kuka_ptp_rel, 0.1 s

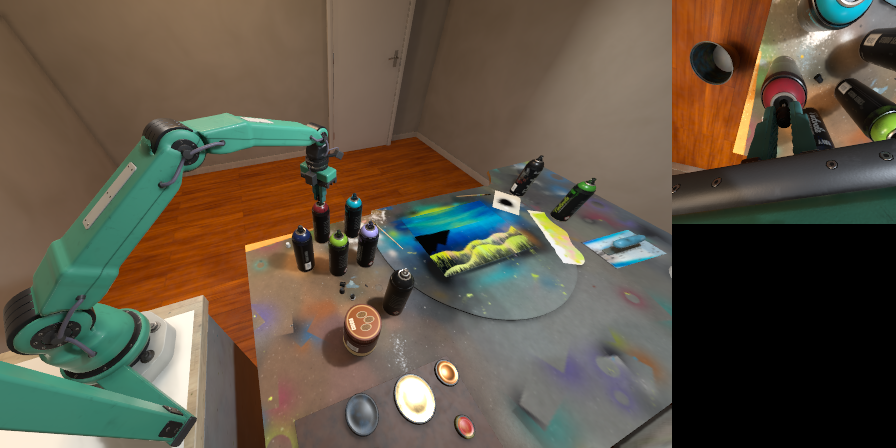R joints 16 52 58 70 -5, 590 -172 1009, 0 0 -100, -20 -98 0, 15. Camera 54 -485 1499, 64 30 -71, 43 -91 0

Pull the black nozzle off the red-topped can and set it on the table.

PTP_REL {A1 -0.58, A2 -2.56, A3 4.21, A4 -1.62, A5 -1.50}
GRIP(0.2)
